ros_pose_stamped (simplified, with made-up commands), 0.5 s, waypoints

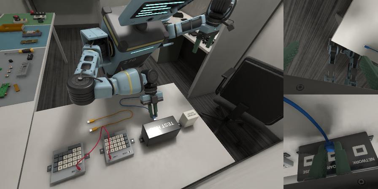R 515 -149 56, 55 -15 -82, 26 97 1, 14. L 429 216 311, 0 0 -100, 0 -100 0, 110. Base. Camera 776 -466 628, -53 44 -73, 58 81 8
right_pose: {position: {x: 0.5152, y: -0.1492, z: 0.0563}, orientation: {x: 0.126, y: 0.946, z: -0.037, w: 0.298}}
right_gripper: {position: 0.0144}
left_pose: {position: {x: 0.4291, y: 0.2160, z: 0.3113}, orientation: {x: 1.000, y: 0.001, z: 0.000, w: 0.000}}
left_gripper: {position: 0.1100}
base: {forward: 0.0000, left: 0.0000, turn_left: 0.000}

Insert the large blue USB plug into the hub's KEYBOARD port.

right_pose: {position: {x: 0.5204, y: -0.1508, z: 0.0561}, orientation: {x: 0.128, y: 0.945, z: -0.038, w: 0.299}}
right_gripper: {position: 0.0003}
left_pose: {position: {x: 0.4291, y: 0.2160, z: 0.3113}, orientation: {x: 1.000, y: 0.001, z: 0.000, w: 0.001}}
